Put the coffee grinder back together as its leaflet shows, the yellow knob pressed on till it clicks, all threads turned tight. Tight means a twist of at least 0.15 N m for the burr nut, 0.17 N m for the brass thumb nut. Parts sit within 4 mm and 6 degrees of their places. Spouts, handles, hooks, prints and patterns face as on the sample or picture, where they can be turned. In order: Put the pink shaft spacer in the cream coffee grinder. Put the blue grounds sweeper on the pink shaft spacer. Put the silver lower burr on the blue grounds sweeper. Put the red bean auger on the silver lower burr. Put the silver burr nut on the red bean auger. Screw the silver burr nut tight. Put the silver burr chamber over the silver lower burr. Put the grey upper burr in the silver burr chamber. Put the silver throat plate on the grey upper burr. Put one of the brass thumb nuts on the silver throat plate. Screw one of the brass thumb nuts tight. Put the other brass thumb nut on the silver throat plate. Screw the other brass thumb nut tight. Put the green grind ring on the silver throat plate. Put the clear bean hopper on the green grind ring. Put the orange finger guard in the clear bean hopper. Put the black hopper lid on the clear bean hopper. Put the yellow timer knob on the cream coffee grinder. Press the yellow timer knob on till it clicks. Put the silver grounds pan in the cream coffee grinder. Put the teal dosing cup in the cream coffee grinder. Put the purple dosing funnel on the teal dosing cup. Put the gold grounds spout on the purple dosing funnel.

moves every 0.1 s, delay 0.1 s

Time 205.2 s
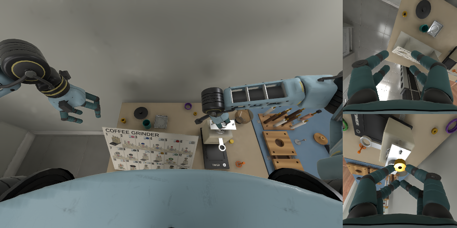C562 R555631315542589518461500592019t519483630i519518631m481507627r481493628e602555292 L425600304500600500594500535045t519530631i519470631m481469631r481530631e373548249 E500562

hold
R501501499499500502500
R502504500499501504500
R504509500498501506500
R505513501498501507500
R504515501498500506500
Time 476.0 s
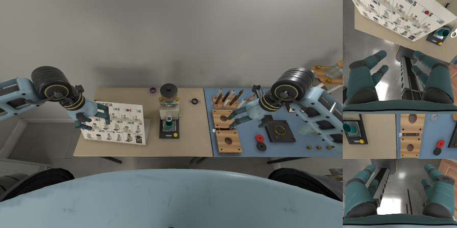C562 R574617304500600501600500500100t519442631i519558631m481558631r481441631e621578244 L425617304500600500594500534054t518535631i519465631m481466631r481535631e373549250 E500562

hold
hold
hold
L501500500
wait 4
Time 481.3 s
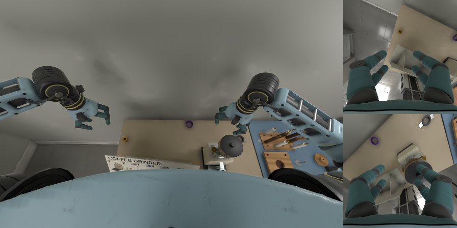C562 R555623304499600499572500431062t519462631i519540631m481539631r481461631e615583260 L426617305500600500594500534054t518535631i519465631m481466631r481535631e373549251 E500562

R466518516499555502500t500498500e476519524
R470524518500553502500
R474534520500550502500
R478545520500546502500
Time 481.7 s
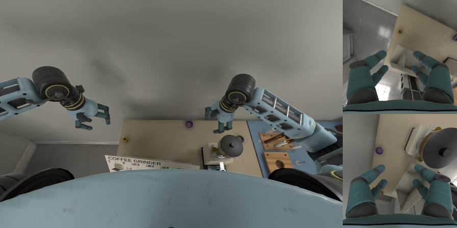C562 R546628308497600499529500404060t519462631i519538631m481538631r481462631e609588265 L426617304500600500594500534054t518535631i519465631m481466631r481535631e373549251 E500562

R482557521500542502500
R486566521501539502500
R488572522501537502500
R490574523502536501500
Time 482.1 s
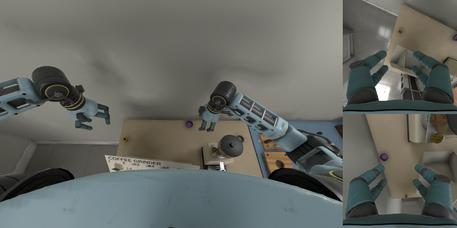C562 R539644315495600500483499401061t519461631i519538631m481538631r481462631e601596266 L426617304500600500594500534054t518535631i519465631m481466631r481535631e373549250 E500562

R492575524502536501500
R493575525502536501500
R494574527502535501500
R496573528502535501500
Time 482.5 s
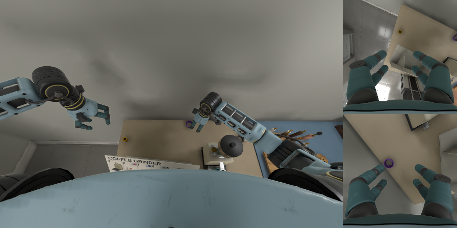C562 R536667323494600503447499415061t519461631i519538631m481538631r481462631e591603265 L426617304500600500594500534054t518535631i519465631m481466631r481535631e373549250 E500562

R497568527502532501500
R498560525502529500500e460505517
R499546519502523500500e467501517
R501532513502516500500
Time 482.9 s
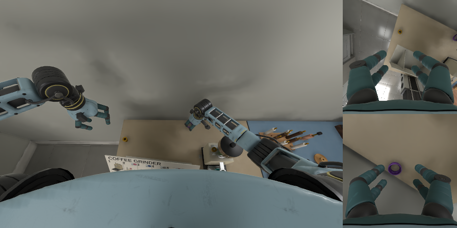C562 R534688332495600505421499439061t519461631i519538631m481538631r481462631e577608269 L426617304500600500594500534054t518535631i519465631m481466631r481535631e373549250 E500562

R502519507
hold
R502503500501502500500
hold
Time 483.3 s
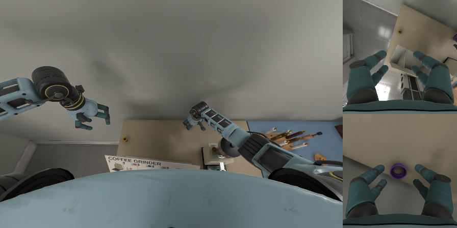C562 R534696336496600507413500450061t519461631i519538631m481538631r481462631e571607272 L426617304500600500594500534054t518535631i519465631m481466631r481535631e373549250 E500562

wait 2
R501500499
hold
R501502499
R501505500
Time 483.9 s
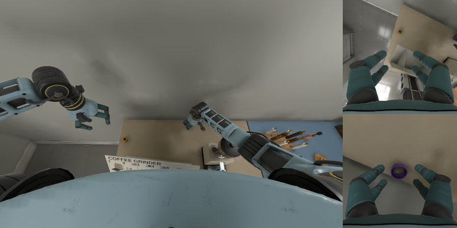C562 R534697336496600508413500451061t519461631i519538631m481538631r481462631e571608272 L426617304500600500594500534054t518535631i519465631m481466631r481535631e373549250 E500562

R501511501e493496509
R501517502e488495513
R501521503
R502523502
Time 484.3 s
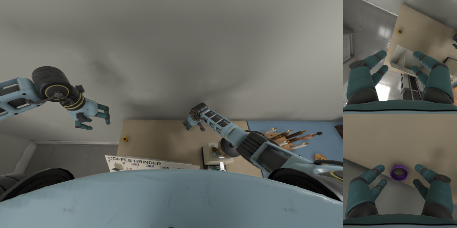C562 R534699336496600508413500451061t519461631i519538631m481538631r481462631e569607274 L426617304500600500594500534054t518535631i519465631m481466631r481535631e373549250 E500562

R501521502
R501518500
R501513500
R501508499
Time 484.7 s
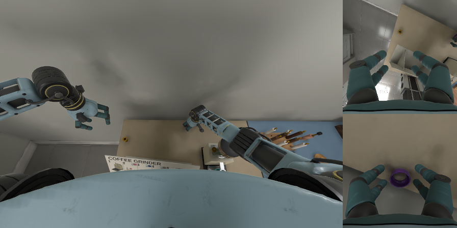C562 R535706337496600507413500451061t519461631i519538631m481538631r481462631e563606277 L426617304500600500594500534054t518535631i519465631m481466631r481535631e373549250 E500562

R501505499
hold
hold
hold
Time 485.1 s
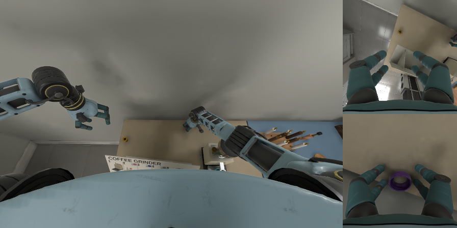C562 R535709337496600508413500451061t519461631i519538631m481538631r481462631e560605278 L426617304500600500594500534054t518535631i519465631m481466631r481535631e373549250 E500562

hold
hold
hold
R501499499
R502499499
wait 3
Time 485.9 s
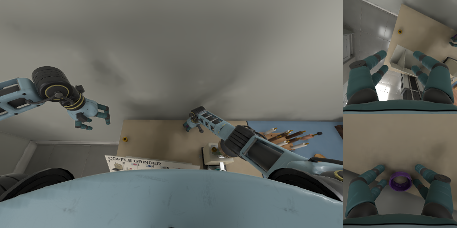C562 R535709337496600508413500451061t519461631i519538631m481538631r481462631e560605278 L426617304500600500594500534054t518535631i519465631m481466631r481535631e373549250 E500562

Rt500506500i500494500m500494500r500506500
Rt500512500i500488500m500488500r500512500
Rt500512500i500488500m500488500r500512500
Rt500501500i500498499m500498500r500502500
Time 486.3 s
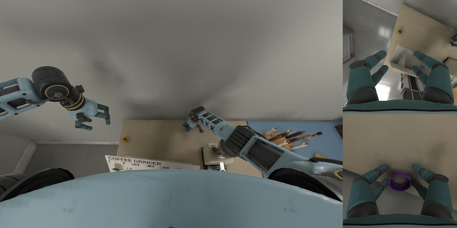C562 R535709337496600508413500451046t519470631i519531632m481532631r481468631e560605278 L426617304500600500594500534054t518535631i519465631m481466631r481535631e373549250 E500562

Rt500500499i500497499m500494499r500506499
Rt500500499i500496498m500492498r500508498
hold
Rt500501500
Rt500501500i500499500r500507499
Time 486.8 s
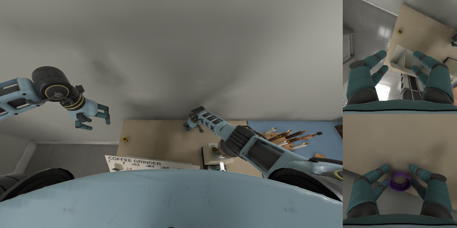C562 R535709337496600508413500451037t519472630i519525630m481532631r481468631e560605278 L426617304500600500594500534054t518535631i519465631m481466631r481535631e373549250 E500562

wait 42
R501497499
R501495499
R501488498
R503480498
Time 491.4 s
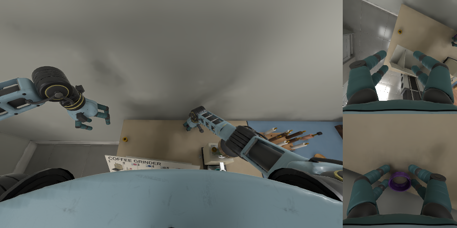C562 R535708337496600508413500451036t519473630i519525630m481532631r481468631e560605278 L426617304500600500594500534054t518535631i519465631m481466631r481535631e373549250 E500562

R505467495
R509456492
R514445488499500500500
R519438484
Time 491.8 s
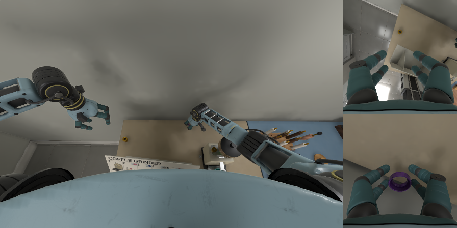C562 R536698336496600508413500451036t519473630i519525630m481532631r481468631e570606274 L426617304500600500594500534054t518535631i519465631m481466631r481535631e373549250 E500562

R522433481498500499500
R524431480
R524430479
R525430479498500499500
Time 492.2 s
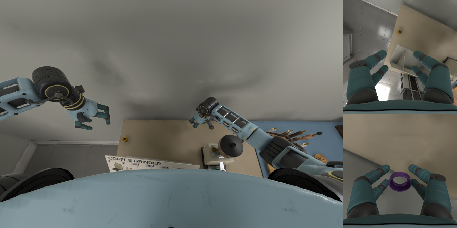C562 R542678331496600507413500451036t519473630i519525630m481532631r481468631e587604269 L426617304500600500594500534054t518535631i519465631m481466631r481535631e373549250 E500562

R526431478
R527432477497499499500
R529433476
R531434474497499499500
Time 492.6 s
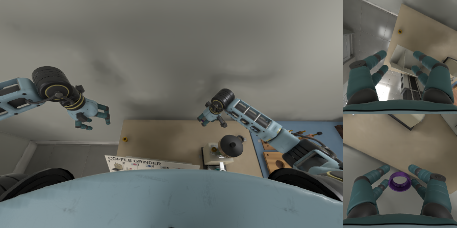C562 R550657325497600506413500451036t519473630i519525630m481532631r481468631e600598264 L426617304500600500594500534054t518535631i519465631m481466631r481535631e373549250 E500562

R533436472497500499500
R534438471497500499500
R536440469497500499500
R538442468497500498500
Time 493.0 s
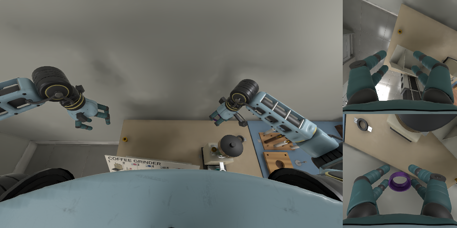C562 R561635316498600504413500451036t519473630i519525630m481532631r481468631e614584257 L425617304500600500594500534054t518535631i519465631m481466631r481535631e373549250 E500562

R537447469497500498500
R534454471
R527465477497500499500
R519475483
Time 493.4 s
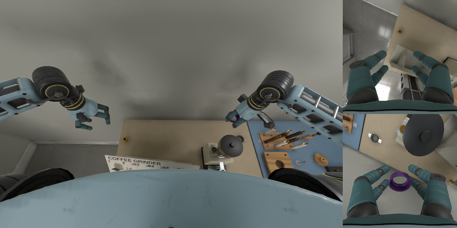C562 R571622308500600502413501451036t519473630i519525630m481532631r481468631e622571252 L425617305500600500594500534054t518535631i519465631m481466631r481535631e373549251 E500562

R511485490
hold
hold
hold
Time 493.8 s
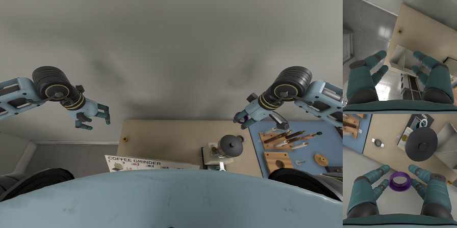C562 R574617305500600500413500451036t519473630i519525630m481532631r481468631e626559248 L425617305500600500594500534054t518535631i519465631m481466631r481535631e373549251 E500562

hold
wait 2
B499499500
B495492500
B488480500
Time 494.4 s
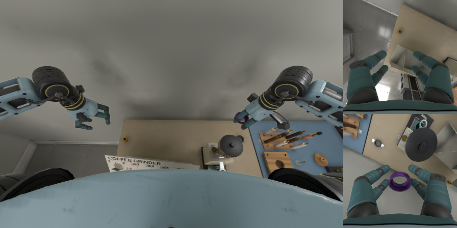C562 R575617305500600500413500451036t519473630i519525630m481532631r481468631e626559248 L425617305500600500594500534054t518535631i519465631m481466631r481535631e373549251 E500562

B481467499
B475458499
B470451499
B468447499
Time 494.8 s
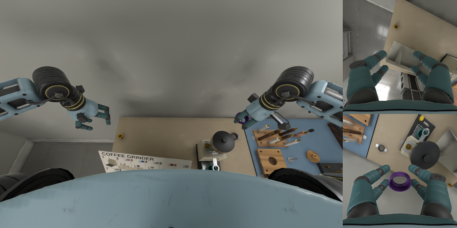C562 R576617304500600500413500451036t519473630i519525630m481532631r481468631e628557246 L427617304500600500594500534054t518535631i519465631m481466631r481535631e375549250 E500562

B468446499
B470449499
B474456499
B479465499
